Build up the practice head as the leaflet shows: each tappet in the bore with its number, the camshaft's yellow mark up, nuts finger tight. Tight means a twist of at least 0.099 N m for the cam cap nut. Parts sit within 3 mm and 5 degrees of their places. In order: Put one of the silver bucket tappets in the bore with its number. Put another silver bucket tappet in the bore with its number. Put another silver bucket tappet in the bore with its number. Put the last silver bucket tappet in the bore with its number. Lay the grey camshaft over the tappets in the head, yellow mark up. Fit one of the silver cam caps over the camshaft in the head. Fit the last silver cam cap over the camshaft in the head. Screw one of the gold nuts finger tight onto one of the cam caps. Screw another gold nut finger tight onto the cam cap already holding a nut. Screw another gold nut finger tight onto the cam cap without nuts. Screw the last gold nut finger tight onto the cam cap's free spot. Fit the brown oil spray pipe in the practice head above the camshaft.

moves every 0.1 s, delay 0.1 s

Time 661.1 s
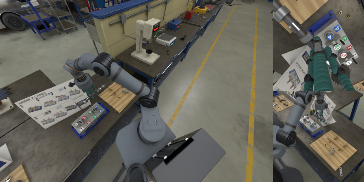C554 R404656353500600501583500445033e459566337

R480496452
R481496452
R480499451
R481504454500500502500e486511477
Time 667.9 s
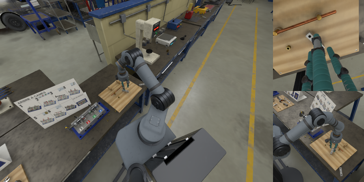C554 R466688401500600500524500597046e493575366

R500500500
hold
R500502500
R500509500
R500517500
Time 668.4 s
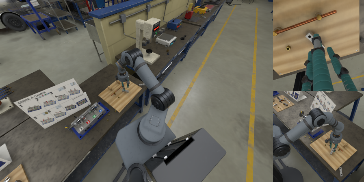C554 R466689401500600500524500597046e492576366

R500519499
R500517499
R500514500
R500512500500500501473
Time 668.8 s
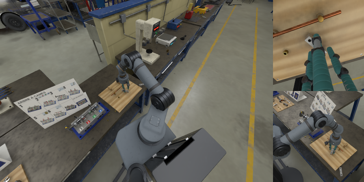C554 R466697401500600500524500597046e491581368

R500508499
R500503499
hold
hold
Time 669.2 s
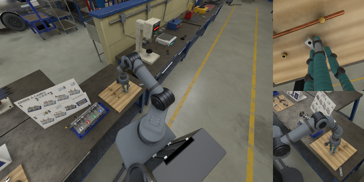C554 R466700401500600500524500597028e491583369

hold
hold
hold
R500488500500500500490
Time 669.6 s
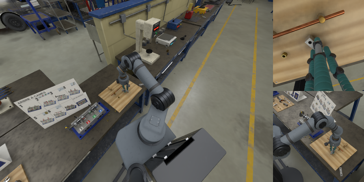C554 R466700401500600500524500597027e491583369

R499475499
R494464493
R487460486500501499500
R477466476500503499500
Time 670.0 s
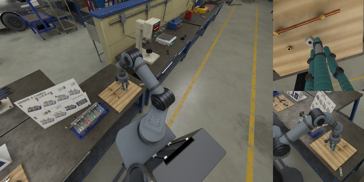C554 R464688399499600501524500597026e492576366

R469477468499505499500
R465483463499506500500e484490476
R465485462500506500500e483490475
R466485463500505500500e482491477
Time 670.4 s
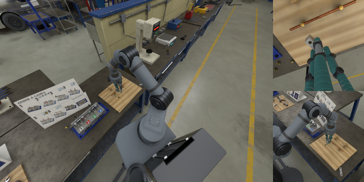C554 R451678385500600501531499595026e487567356

R465485463499505500500
R464486463499505500500
R464485463500505500500
R465485463500505500500
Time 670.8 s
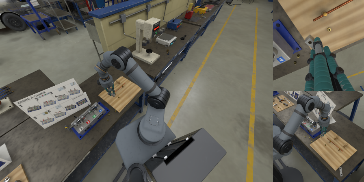C554 R438672371500600501538499593026e478563346

R465485463500504500500
R465486463499504501500
R465486463499505501500
R465486463500505500500
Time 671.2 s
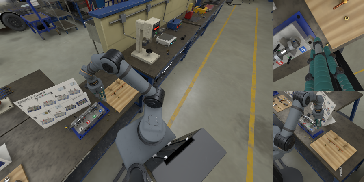C554 R421665353500600500545500589026e470561337

R465485463500505500500
R464485463500505500500
R465485463500505500500
R465486463500505500500
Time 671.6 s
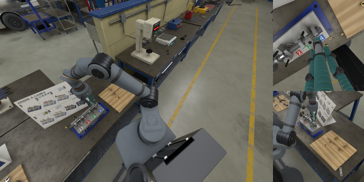C554 R405658337500600500552500585026e459561328

R465486464500505501500e476506480
R465486463500505501500e474507479
R466488464500504501500e473508479
R468498467500504501500e474513481
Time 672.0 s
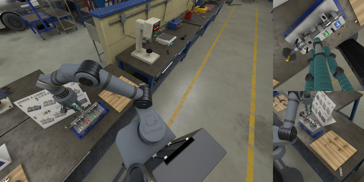C554 R390652321500600500559500581026e448563319

R474510473500504500500e476517484
R484518484e484513490
R494521495e494509497
R500516500500500501500e502508501
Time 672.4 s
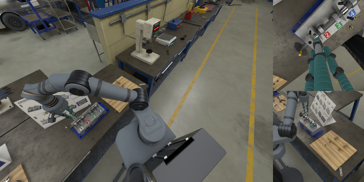C554 R381657311501600500562499579026e438569313

R501508501e502504501
hold
hold
hold
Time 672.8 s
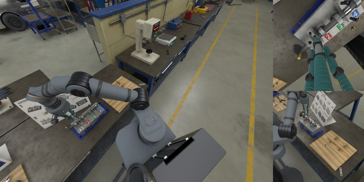C554 R380661311500600500562500579026e437572312

hold
R500503500
R500506500499500501500
R500507500
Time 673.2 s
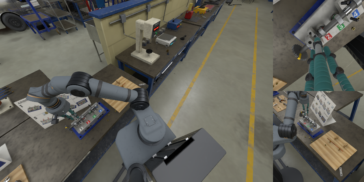C554 R380662311500600500562500579026e437572312

R501507500
R500507499
R500508500
R500510500
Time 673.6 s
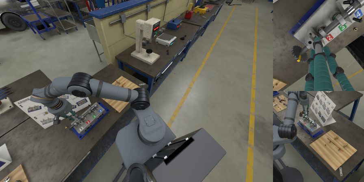C554 R380665311499600500562501579026e437573313

R500513500
R501514500
R500513500
R500510500
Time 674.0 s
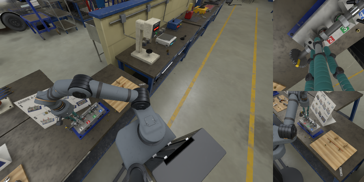C554 R381670311499600500562501578026e436576313

R500507500
hold
hold
R500500500500499500510
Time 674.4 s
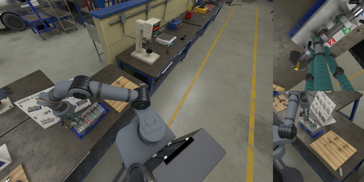C554 R380673311499600500562501579026e436578313

R501500501500498500500
hold
R500500500500499500500
hold
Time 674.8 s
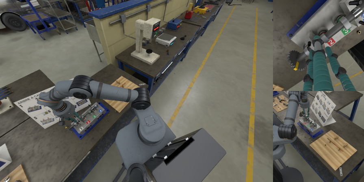C554 R381673311499600500560501580037e436577313

hold
hold
hold
R500487500
R502475502500500500509
